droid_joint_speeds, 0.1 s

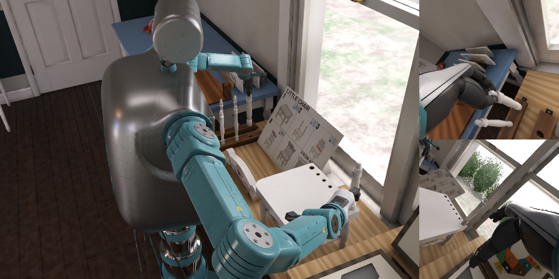R joints 58 91 -85 123 47 -2 25, 416 -300 363, 34 25 -91, 73 54 42, 96, tips 15 -12 123, 21 106 124, 4 106 125. L joints 40 57 -46 56 32 -58 78, 473 645 213, 0 0 -100, -35 -94 0, 8, tips 16 -35 124, 23 -58 125, 6 -57 125. Torso joints 380. Base. Camera -70 -994 1216, 16 79 -59, 97 -25 -7

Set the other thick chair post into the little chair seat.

[0.00, 0.00, 0.00, 0.00, 0.00, 0.00, 0.00, 0.00, 0.000, 0.000, 0.000, 0.000, 0.000, 0.000, 0.000, 0.000, 0.000, 0.00, 0.00, 0.00, -0.01, 0.00, 0.01, 0.00, 1.00, 0.000, 0.000, 0.000, 0.000, 0.000, 0.000, 0.000, 0.000, 0.000, 0.000, 0.000, 0.000, 0.00]
